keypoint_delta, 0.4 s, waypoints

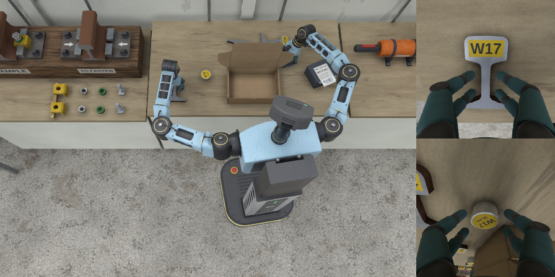R 381 1748 996, -34 93 -14, 38 0 -92, 61, tips 19 -39 131, 19 39 131, -19 39 131, -19 -39 131. L -200 1759 839, 0 100 0, 100 0 -2, 34, tips 19 25 131, 19 -25 131, -19 -25 131, -19 25 131. Base. Camera 1789, -1 95 30, 100 1 0

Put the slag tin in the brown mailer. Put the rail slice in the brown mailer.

R495515498509501478491501521t500511500i500489500m500489500r500511500 L500517499487499501514499500t500493500i500508500m500508500r500492500
